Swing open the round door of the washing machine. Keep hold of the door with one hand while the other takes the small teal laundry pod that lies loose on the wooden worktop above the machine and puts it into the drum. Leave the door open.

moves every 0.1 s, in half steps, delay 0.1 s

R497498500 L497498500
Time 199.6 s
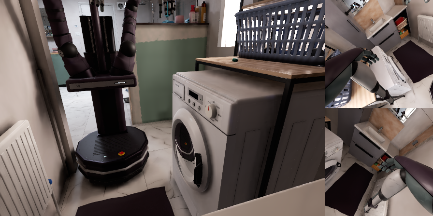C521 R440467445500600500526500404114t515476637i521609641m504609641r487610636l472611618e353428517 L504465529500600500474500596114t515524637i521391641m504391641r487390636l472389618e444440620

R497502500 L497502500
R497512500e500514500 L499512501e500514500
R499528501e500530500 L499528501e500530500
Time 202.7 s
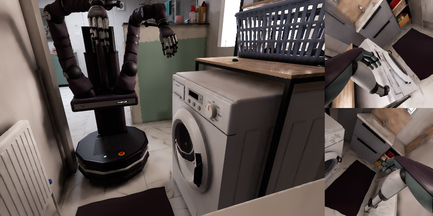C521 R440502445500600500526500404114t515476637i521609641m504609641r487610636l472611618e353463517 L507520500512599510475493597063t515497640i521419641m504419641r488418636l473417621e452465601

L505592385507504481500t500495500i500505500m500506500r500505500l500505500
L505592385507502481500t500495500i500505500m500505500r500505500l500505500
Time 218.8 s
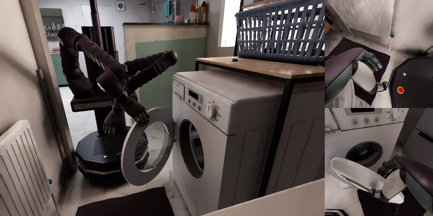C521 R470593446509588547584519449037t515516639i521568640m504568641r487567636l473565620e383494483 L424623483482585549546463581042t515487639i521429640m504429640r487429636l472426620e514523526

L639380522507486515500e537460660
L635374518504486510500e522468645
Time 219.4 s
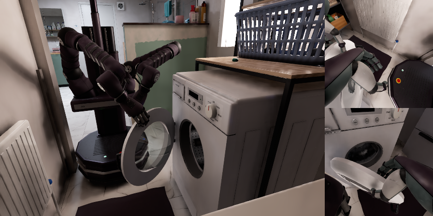C521 R470593446509588547584519449037t515516639i521568640m504568641r487567636l473565620e383494483 L456594487467582547539466586043t515487639i521429640m504429640r487429636l472426620e522512564

L627364503497484492500
L627364500496484490500
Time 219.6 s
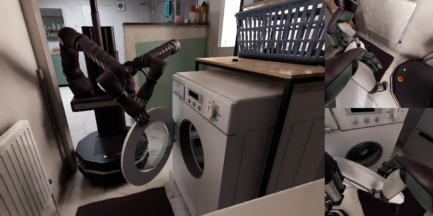C521 R470593446509588547584519449037t515516639i521568640m504568641r487567636l473565620e383494483 L469581487466583544533466588043t515487639i521429640m504429640r487429636l472426620e520507575

R497498503500502500500 L629366499495482487500
R489498509500506500500 L630368497494482486500e478468532
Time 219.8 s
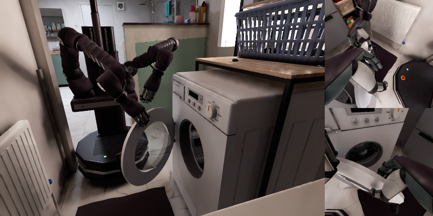C521 R470593446509588547584519449037t515516639i521568640m504568641r487567636l473565620e383494483 L476573487466584542529467590043t515487639i521429640m504429640r487429636l472426620e519506578

R476498516500510500500 L631370496494482483500e479470522
R462498528500516500500 L634374499491480480500e479472513
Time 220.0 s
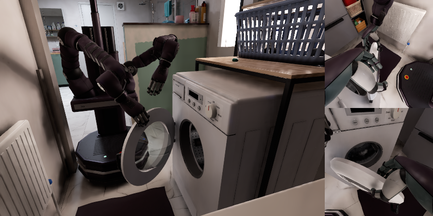C521 R470593446510588547583518448037t515516639i521568640m504568641r487567636l473565620e382493484 L489560486467587537522468592043t515487639i521429640m504429640r487429636l472426620e516502582

R453498538500522500500 L637378498491480478500e479470505
R442498549501528501500 L641384500490478476500
